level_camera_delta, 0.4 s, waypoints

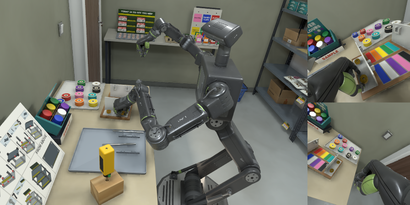R -27 530 1509, 1 100 -1, -100 1 7, 0, tips 14 38 123, 19 49 125, 7 44 69, -10 41 61, -21 40 55. L -116 762 1172, 0 97 25, 100 0 -3, 18, tips 13 -24 124, 15 -69 125, 6 -44 74, -10 -40 66, -21 -39 60. Base. Camera 1652, 5 50 86, 100 -9 0

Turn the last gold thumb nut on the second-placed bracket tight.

R501501502500500500500t501504499i500502500m500500500r500500500l500500500 L508500507500500500498t502498500i500500500m500500499l500500500
